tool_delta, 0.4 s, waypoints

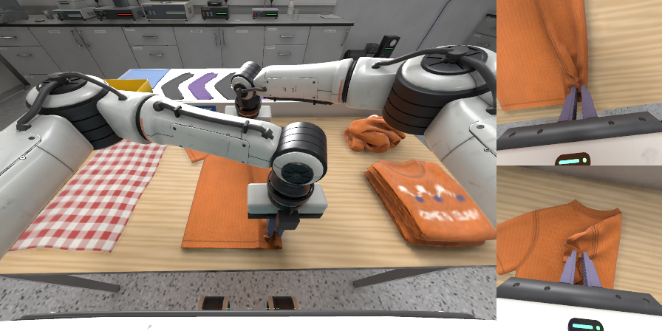R -2 404 460, -1 96 27, 100 1 1, 15. L 64 403 146, 0 100 0, 100 0 1, 11. Base. Head 0 49. Camera 427, 0 75 66, 100 0 0

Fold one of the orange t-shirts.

R500500500500500500494 L500500501500500500495 E501500
